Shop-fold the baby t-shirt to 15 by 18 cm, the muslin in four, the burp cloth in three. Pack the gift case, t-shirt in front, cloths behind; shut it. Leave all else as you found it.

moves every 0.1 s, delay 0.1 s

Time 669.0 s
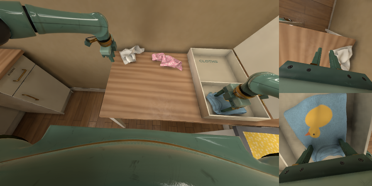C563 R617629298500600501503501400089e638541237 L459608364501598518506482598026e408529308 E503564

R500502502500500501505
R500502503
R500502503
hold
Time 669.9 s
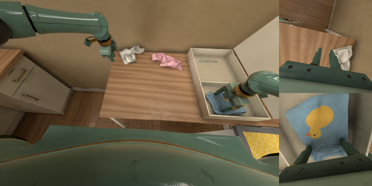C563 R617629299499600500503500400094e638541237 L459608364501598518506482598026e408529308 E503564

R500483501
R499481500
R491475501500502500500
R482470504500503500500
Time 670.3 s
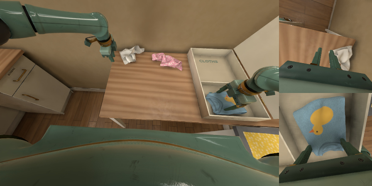C563 R615620299499600501502501400094e638539235 L459608364501598518506482598026e408529308 E503564

R478466505499504500500
R477465506499504500500
R477466505500504500500
R478469505500504500500
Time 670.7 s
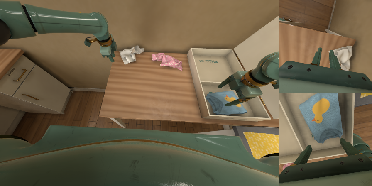C563 R606606302500600501496501400094e638538237 L459608364501598518506482598026e408529308 E503564

R486480503
hold
hold
R500500499
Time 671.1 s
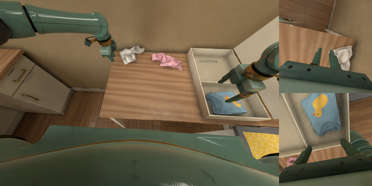C563 R603601302500600501494501400094e638538239 L459608364501598518506482598026e408529308 E503564

R498499500500500500491 L500499499500499500500
R491498503500503500500 L502498500500493498500
R484497506500506500489 L504496500499487496500
R480497508500507500500 L504495500499484495500
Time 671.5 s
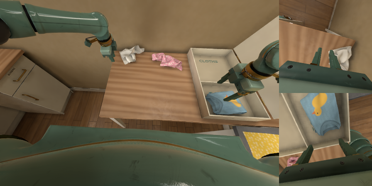C563 R600600303500600500491500400078e637538240 L459607364502598517500483598026e408529308 E503564

R479497509500507500492 L504495500499484494500
R479497509500508500500 L504496500499484494500
R480496508500508500491 L504495500499484494500
R480496508500508500500 L504495500500484495500
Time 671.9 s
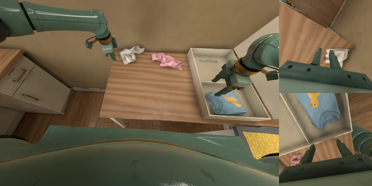C563 R591599307500600500479500402061e635540250 L461605364507598517472486595026e408528308 E503564

R479497508500507500492 L504495500500484495500
R479497508500507500500 L505495500499484495500
R480497508500507500492 L505495500499484494500
R480496508500507500500 L505495500499485494500
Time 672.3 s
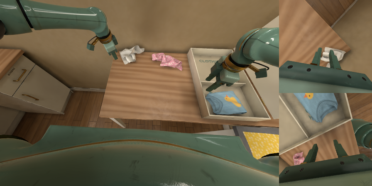C563 R582598311500600500469500405045e632541258 L463603364510598518450490586026e408527308 E503564

R479496508500508500492 L504495500499485495504
R479496509500508500500 L504495500499484495500e502492500
R480497509500507500491 L505495500499484495500
R480497508500507500500 L505495500499484494500
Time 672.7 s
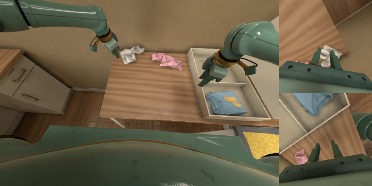C563 R574596315500600500458500409028e628542267 L465601364513597519431495572030e408524308 E503564

R480497508501507500500 L504495500499484494500
R481498509501508501500 L504495501499484494500
R483499509501509502500 L506496501498485493500
R484499510501509502500 L507497501497486493500
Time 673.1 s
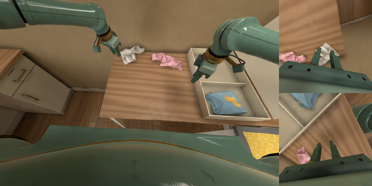C563 R566596319499600501448500415028e624542274 L467600365517596520417504555030e408523307 E503564

R484499510501509502500 L506497502497485492500
R484500511502509502500 L506496502498485492500
R484500510502509502500 L505496501498484492500
R484499510501509502500 L506496501497485493500
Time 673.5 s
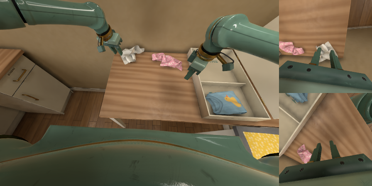C563 R560596323496600503437500422028e620542279 L470598366524595521408515535030e407523307 E503564

R484499510501509502500 L506497502497485493500
R484500510502509502500 L507497502497485492500
R484500510502509502500 L506496501498485492500
R484499510502509502500 L506496501498485492500
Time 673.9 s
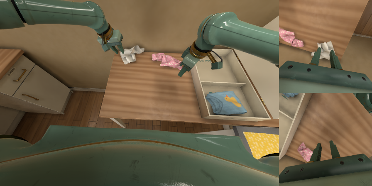C563 R553596327494600505427499431028e616542284 L472597366529593523404527513030e407523307 E503564

R484499510501509501500 L506496501497485493500e502494500
R484499510501508502500 L506497501497485493500
R484499511502509502500 L506496501498485493500
R484499510502509502500 L506496501498485492500
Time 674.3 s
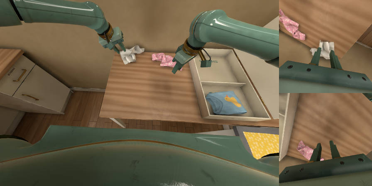C563 R546596332493599508419498441028e611542288 L475596367533591526407536491030e407521307 E503564

R485499509501508502500 L505497501498486493500
R491500506501505501500 L503498501498491495500
R497500502 L502499500
hold
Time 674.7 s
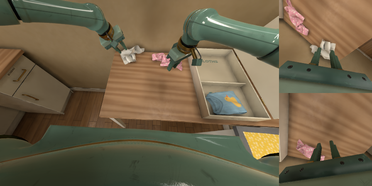C563 R542596335492599509415498448028e608542291 L476595368536589528412543478030e407520307 E503564

hold
B500501500
B502509500
B505524500
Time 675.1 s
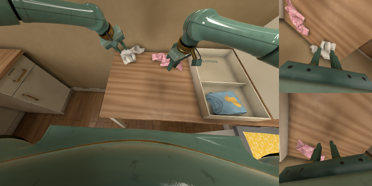C563 R542596335491599510415498447028e607542291 L476595368536589528412542478030e406520307 E503564

B507539499
B508546499
B508546500
B507536500
